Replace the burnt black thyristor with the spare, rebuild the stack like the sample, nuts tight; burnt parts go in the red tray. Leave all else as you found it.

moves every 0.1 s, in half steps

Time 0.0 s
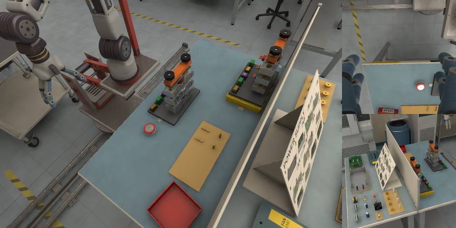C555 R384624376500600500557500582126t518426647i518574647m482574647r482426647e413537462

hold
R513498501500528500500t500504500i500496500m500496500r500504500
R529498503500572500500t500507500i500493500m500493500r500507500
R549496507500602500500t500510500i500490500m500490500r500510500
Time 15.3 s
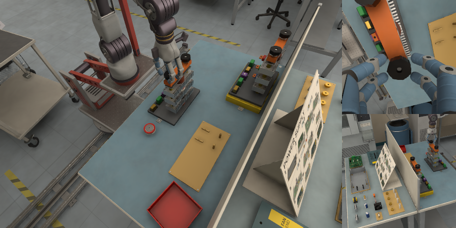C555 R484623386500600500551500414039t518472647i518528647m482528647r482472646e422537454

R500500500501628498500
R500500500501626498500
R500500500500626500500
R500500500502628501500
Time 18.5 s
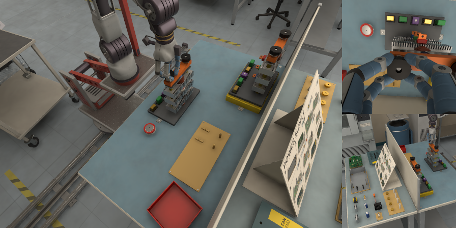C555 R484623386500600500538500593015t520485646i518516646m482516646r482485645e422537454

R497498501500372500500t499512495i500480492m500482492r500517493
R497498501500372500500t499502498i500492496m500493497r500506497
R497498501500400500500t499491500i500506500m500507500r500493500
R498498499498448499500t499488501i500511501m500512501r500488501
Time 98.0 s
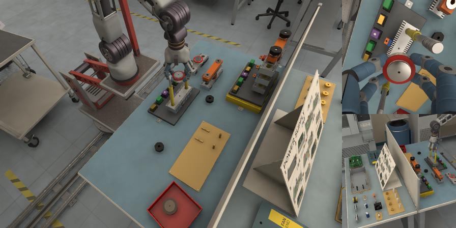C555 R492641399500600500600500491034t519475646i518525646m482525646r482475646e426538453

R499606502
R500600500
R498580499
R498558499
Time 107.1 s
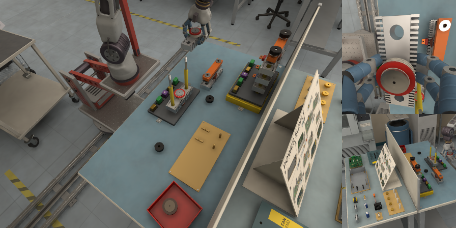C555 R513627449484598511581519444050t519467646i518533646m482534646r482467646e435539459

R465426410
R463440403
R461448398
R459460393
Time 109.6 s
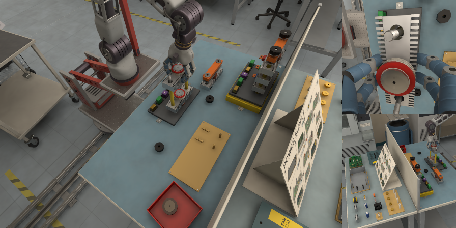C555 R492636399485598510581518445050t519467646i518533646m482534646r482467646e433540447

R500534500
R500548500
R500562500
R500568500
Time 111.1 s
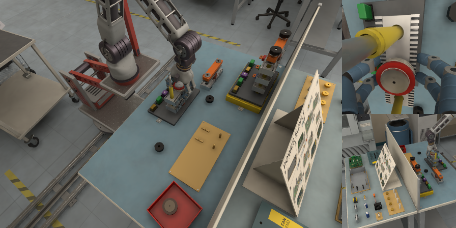C555 R493659399485598510581518444056t519464646i518536646m482536646r482465646e442543440

Ri500501500m500502500
R500498500m500501500r500499501
hold
R498500499r500499500
Rt500499500r500499500
hold
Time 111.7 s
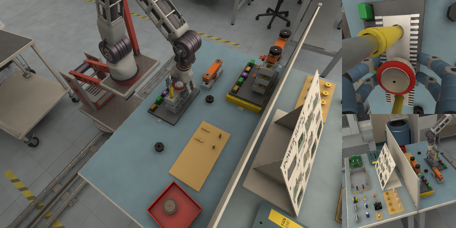C555 R492659399485598510581518444058t519463646i518537646m482537646r482464646e442543441

hold
R500492500
R500476500
R500446500
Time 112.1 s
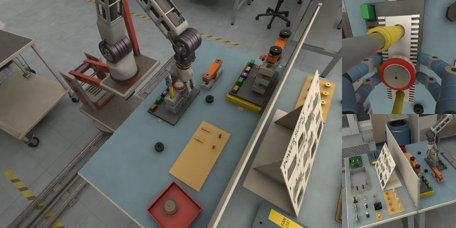C555 R492656399485598510581518444058t519463646i518537646m482537646r482463646e441542441

R500418500t500499500i500501500m500501500r500499500
R500394500t500497501i500503500m500503500r500496500
R502380501i500504500
R502374501t500497501m500503500
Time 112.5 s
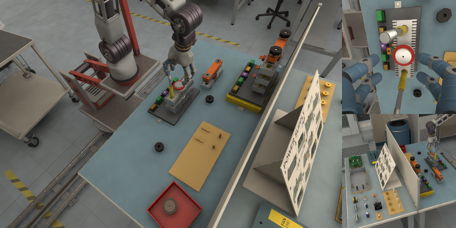C555 R492634399485598509581517444064t519460647i518540646m482540646r482460647e433540447

R504376501r500498500
R513392512
R528416526500498500500
R557462551499500497500
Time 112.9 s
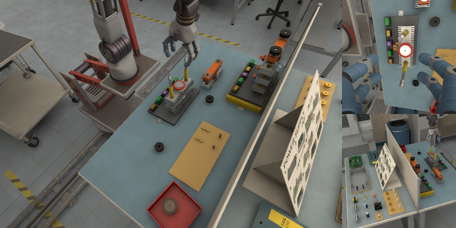C555 R496614402486599509581517444066t519459647i518541646m482541646r482459646e429539451

R581508573496500494500
R593546585495500491500
R591564584496500490500
R588580581496500490500
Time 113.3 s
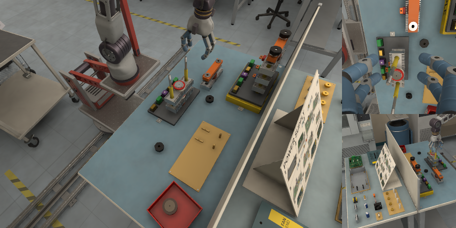C555 R515623418491599505582510443066t519459647i518541646m482541646r482459646e435539452

R584588577496500490500
R579596572496500490500
R573602566496502490500
R563610558495502491500
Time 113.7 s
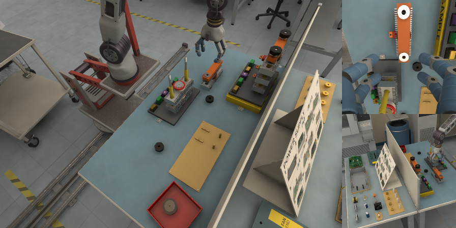C555 R531642432497600501582503443066t519459647i518541646m482541646r482459646e447543454

R552610547497500492500
R531590530498500495500
R514562512
R503532503
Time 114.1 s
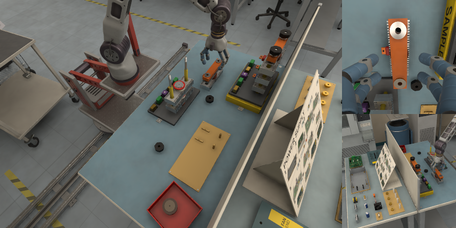C555 R537659437499600500582500443066t519459647i518541646m482541646r482459646e458547454

hold
R500500500
hold
R500502500
R500514500
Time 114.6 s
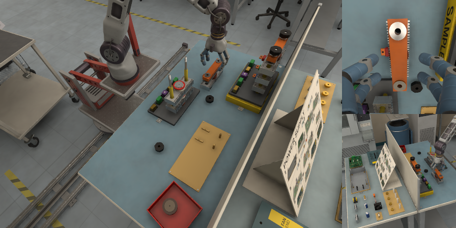C555 R537659437500600500582500443066t519459647i518541646m482541646r482459646e458547454

R500532500
R501556498
R501574498
R500580500
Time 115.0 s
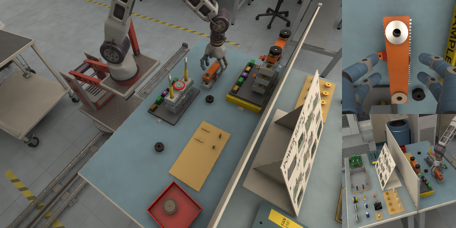C555 R537669437500600500582500443066t519459647i518541646m482541646r482459646e464550453

R498572499t500502500i500498500m500498500r500502500
R498552499t500503500i500495500m500495500r500505500
R500530500t500513498i500481497m500481497r500519497
Rt500502500i500498500m500498500r500502500
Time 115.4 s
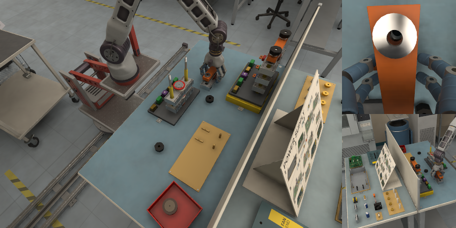C555 R537680437500600500582500443057t519463647i518535646m482535646r482464646e470553452

R500504500
Rt499506499i500492499m500491499r500509499
Rt499523494i500468491m500468491r500531491
Rt499537486i500450477m500450477r500549478
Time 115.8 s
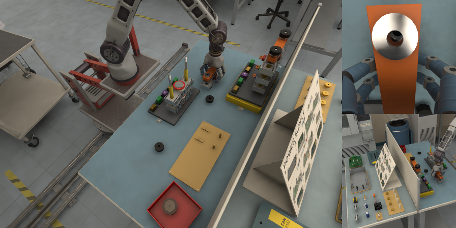C555 R537681437500600500582500443051t519466646i518533646m482533646r482466646e470554452

Rt500540483i500447472m500447472r500554472
Rr500553473
Rt500538484i500449473m500449473r500552474
Rt499536486i500450475m500450475r500550476
Ri500451475m500451475r500549476
Rt500535486i500452476m500451476r500548477
Rt500534487i500452477m500452477r500548478
R500500500
R500494500
R500486500
R500472500
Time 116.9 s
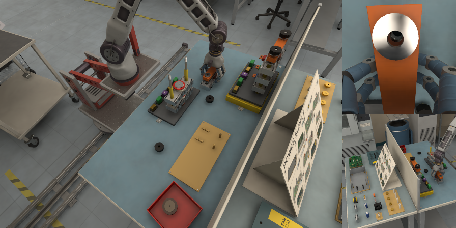C555 R537681437499600500582501443049t519467646i518532646m482532646r482467646e470553452

R502448501
R503424499
R499392497
R495376496
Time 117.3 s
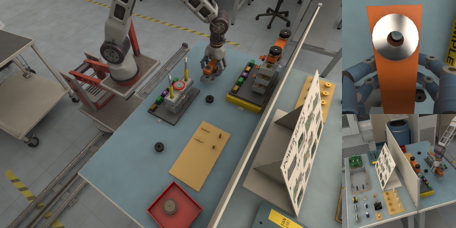C555 R537665437500600500582500443049t519467646i518532646m482532646r482467646e463549453

R491368494
R489374489
R481372482
R477376478
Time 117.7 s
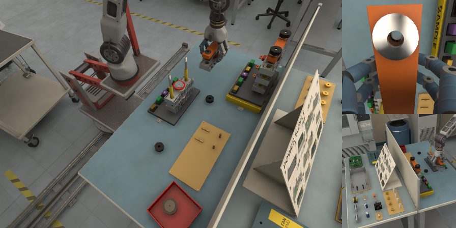C555 R534641434500600500582500443049t519467646i518532646m482532646r482467646e450543455

R468380472
R462386465i500453477m500453477r500547478
R451394455
R441404448
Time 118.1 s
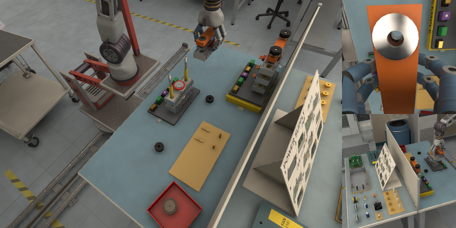C555 R525620427500600500582500443049t519467646i518532646m482532646r482467646e438540455

R431418440
R424434433500498500500
R419454427
R416470423
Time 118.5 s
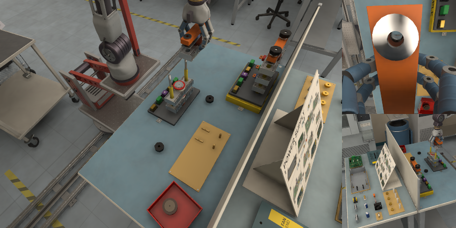C555 R509610413500600500582500443049t519467646i518532646m482532646r482467646e427538456

R418488426
R424500431
R440508446
R455510461
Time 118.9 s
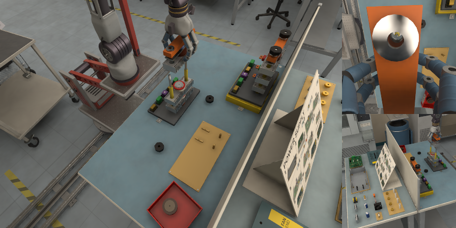C555 R495612400500600500582500443049t519467646i518532646m482532646r482467646e420537457

R474508479
R489506489
R499500497
hold
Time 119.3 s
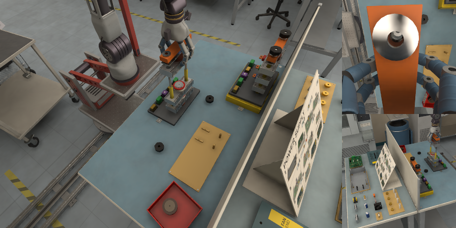C555 R492614398500600500582500443049t519467646i518532646m482532646r482467646e420537457

hold
hold
R502498501499500502500
R502506501
R500516500
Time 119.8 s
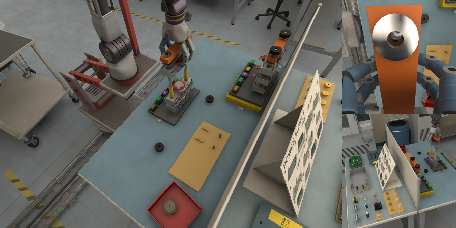C555 R493616398499600500582501443049t519467646i518532646m482532646r482467646e421537457

R497520501
R499532502
R500540500
R500540500
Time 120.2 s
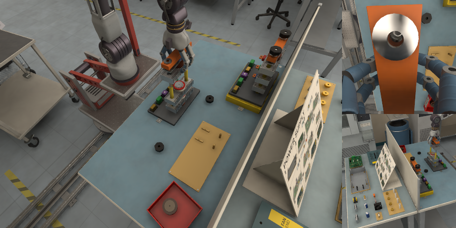C555 R492624398499600500582501443049t519467646i518532646m482532646r482467646e422537456

R498532499
R499524502
R500522500
R500518500
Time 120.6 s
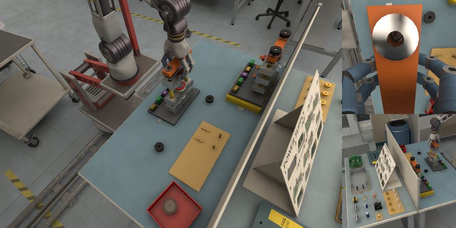C555 R492632398499600500582501443049t519467646i518532646m482532646r482467646e424538454

R500518500
R499518502
R499520502
R498522499
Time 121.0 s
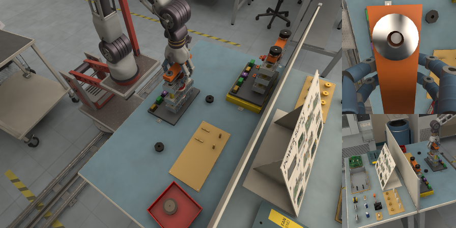C555 R492638399499600500582501443049t519467646i518532646m482532646r482467646e425538453

R500520500
R500516500
R499520502t500526492i500463486m500462486r500537487
R500512500t500509498i500486497m500486497r500514497
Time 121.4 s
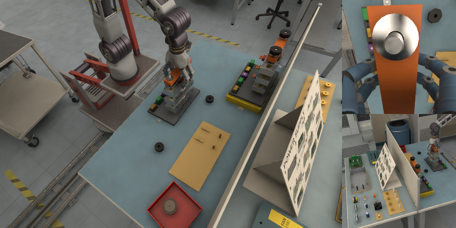C555 R492644398499600500583500444049t519467646i518532646m482532646r482467646e428538451

R500502500t500499500i500500501m500500501r500500501
Ri500501500m500501500r500499500
hold
R497500501t500500499i500500499m500500499r500500499
Rt500498500i500502500m500502500r500498500
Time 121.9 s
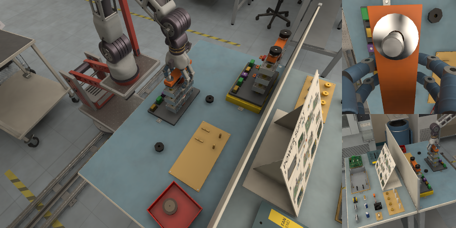C555 R492644398499600500583500444054t519465645i518535646m482535646r482465646e428538451

Rm500502500
R500500500t500498500
Rt500498500
R500500500
Rr500499500
hold
R500498500
R500490500r500499500
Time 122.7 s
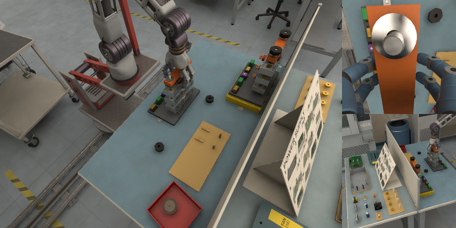C555 R492644398499600500583501444058t519462645i518536646m482536646r482463646e428538451

R500476500
R500446500t499501501i500501500m500501500
R500418500i500498500m500498500r500501500
R499400502t499505501i500495500m500495500r500505500
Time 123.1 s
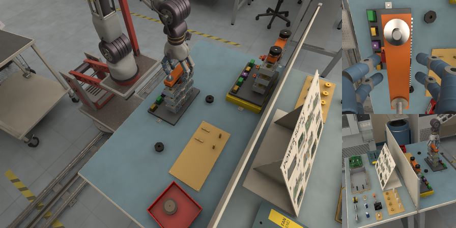C555 R492631398499600500583500443057t518463646i518536646m482536646r482463646e424538454

R504400501
R516418502t500505500i500495500m500495500
R538446502t500505500i500495500m500495500r500504500
R575472506t500505500r500504500
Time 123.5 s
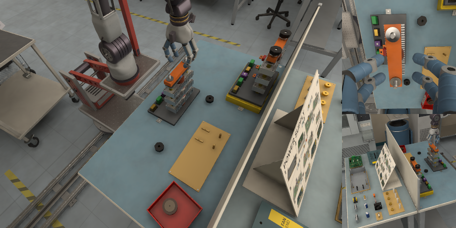C555 R497616399499600500582500443045t518469647i518530646m482530647r482468646e423537456

R608496509m500497500r500504500
R620536512t500503499i500495499m500495499r500504499
R608574511t500510497i500485496m500485496r500514497
R585606508501502498500t500501500i500500501m500499500r500501500
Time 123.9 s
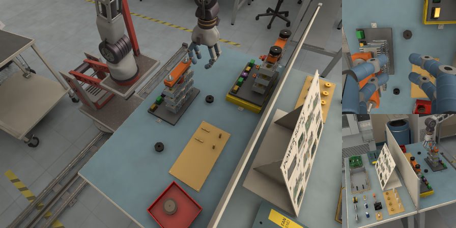C555 R520625401498600500582501443029t518477645i518521645m482521645r482476645e439541448

R562626506t500498501i500504501m500503501r500499501
R543636504i500508502
R529640503499500497500r500497501
R517638500
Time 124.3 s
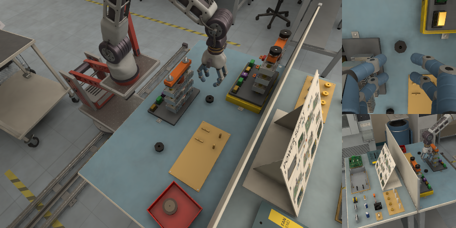C555 R529653401499600500582500443039t518472646i518527646m482527646r482473646e453547442

R508630501
R504600501
R500564500
R500530500
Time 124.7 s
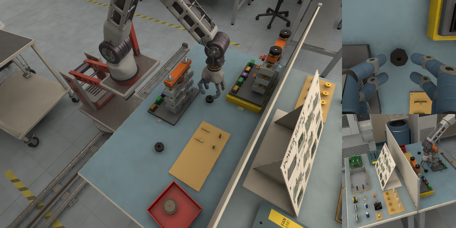C555 R529671401500600500582500443039t518472647i518528646m482527646r482472646e462552438

hold
R500502500
hold
hold
hold
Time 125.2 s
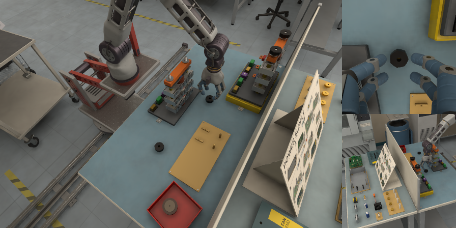C555 R529672401500600500582500443039t518472647i518528646m482527646r482472646e463552437

R500508500
R500522500
R501538498
R501546498
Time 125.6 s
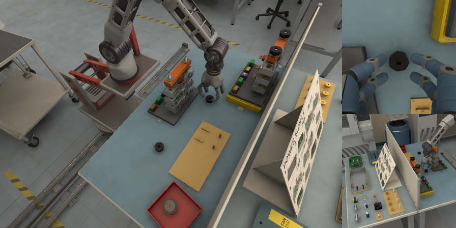C555 R530677401500600500582500443039t518472647i518528646m482527646r482472646e465554436

R498542499
R498532499t500502500i500498500m500498500r500501500
R500516500t500505500i500495500m500495500r500505500
R502508501t500508500i500492500m500492500r500508500
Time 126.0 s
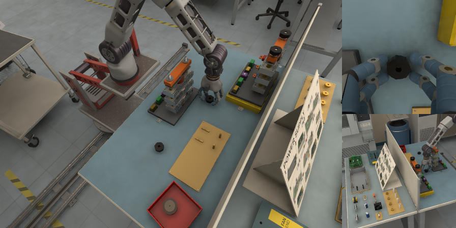C555 R529683401500600500582500443034t518475647i518525646m482525646r482475646e468556434

Rt500510500i500490500m500490500r500511500
Rt500508498i500488497m500488497r500511497
Rt500501500i500499500m500499500r500500501
Rt500502499i500497499m500497499r500503499
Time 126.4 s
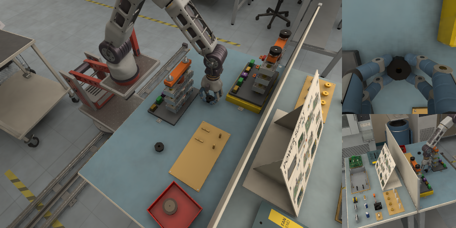C555 R529683401500600500582500443020t518482646i518518646m482518646r482481646e468556434

Rt500513496i500484494m500483494r500517494
R500490500t500524489i500468484m500468484r500533483
R500476500501496498500t500529484i500461476m500461476r500539476
R500448500501476498500t500524487i500466480m500466480r500534480
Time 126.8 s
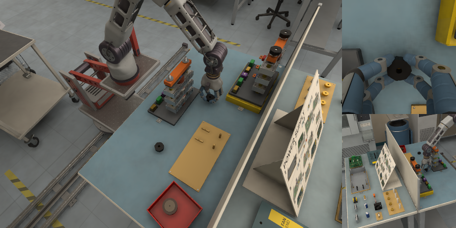C555 R529680401501600500583499445013t519486645i518515645m482514645r482485645e467555435

R498420499500450500500t500520490i500471484m500471484r500529484
R497396501500418500500t499517492i500474487m500474487r500526487
R496388500500394500500t499515493i500475488m500476488r500525488
R490386503500382500500t499515494i500476489m500477489r500524489
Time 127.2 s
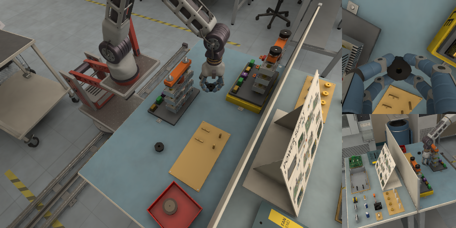C555 R529659401501600500600499503013t519486645i518515645m482514645r482485645e458549439

R488388504499380502500t499514494i500477490m500478490r500523490
R483388506499380502500i500478490r500522490
R477388508500380500500t499513494i500479491m500480491r500521490
R470390510500380500500i500481491m500481491r500520491
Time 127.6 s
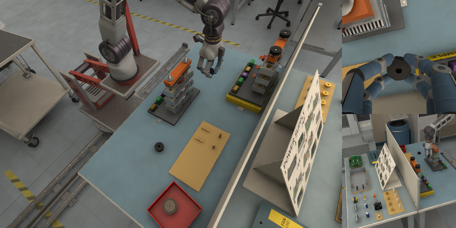C555 R525636403501600500564500576013t519486645i518515645m482514645r482485646e447544445

R461396512500380500500t499512495i500481492m500482492r500519492
R448402516500378500500t499511495i501482492
R435412521500378500500m501483492
R421438526499380502500r501518492
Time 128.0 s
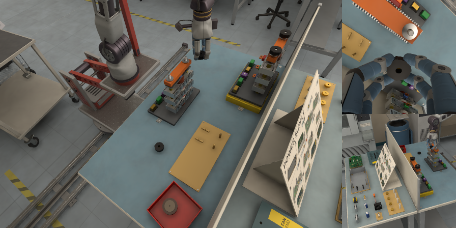C555 R513617407501600500485500599014t519485645i518515645m482515645r482484646e434539451

R411466529499384502500r501518492
R430498524500402500500i501482492m501482492r501519492
R460518514500424500500
R485522505499458502500
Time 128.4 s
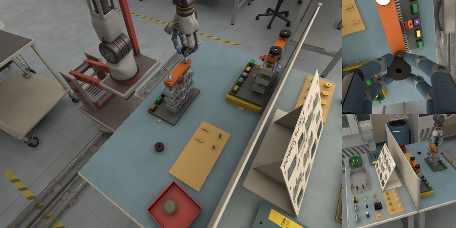C555 R501617411500600500429500571014t519485645i518515645m482515645r482484646e421537458

R496508500499484502500
hold
hold
R500506500
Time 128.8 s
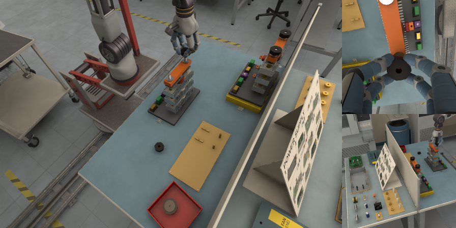C555 R501617411500600500427500569014t519485645i518515645m482515645r482484646e421537458

R500512500
R500516500t499512495i501482492m501482492r501520491
R500520500
R500522500i501482492m501482492r501519491
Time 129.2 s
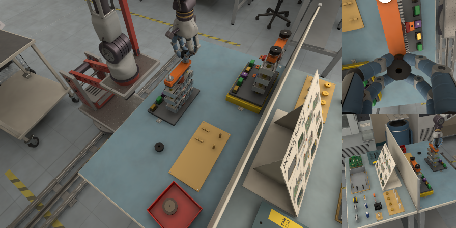C555 R501621411500600500428500569014t519485645i518515645m482515645r482484646e422537458

R500520500500508500500
R500510500500550500500i501482492m501482492r501519491
R499504502500596500500i501482492m501482492r501519492
R499502502500622500500i501481492m501481492r501519492
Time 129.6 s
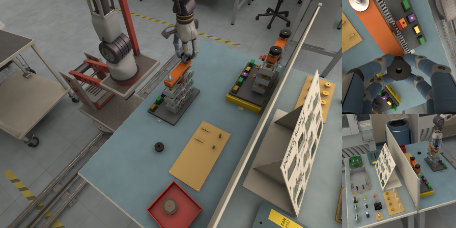C555 R501623411500600500464500593014t519485645i518515645m482515645r482485645e422537457

R500500500500626500500i501481492m501481492r501520492
R500500500500628500500i501481492m501481492r501520492
R500502500500628500500i501481492m501481492r501520492
R499502502500628500500i501481492m501481492r501520491
